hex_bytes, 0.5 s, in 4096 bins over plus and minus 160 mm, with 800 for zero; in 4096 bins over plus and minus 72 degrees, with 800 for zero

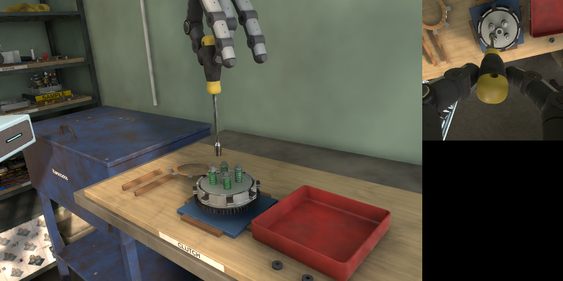R -2 40 606, 0 100 0, 52 0 -85, 26, tips 0 -26 176, 30 100 175, 0 23 178, -30 100 175. Camera 371, -2 32 95, 100 7 0

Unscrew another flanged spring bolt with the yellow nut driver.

8437E9828800801CC5ECB800800800800800800800800800800800800
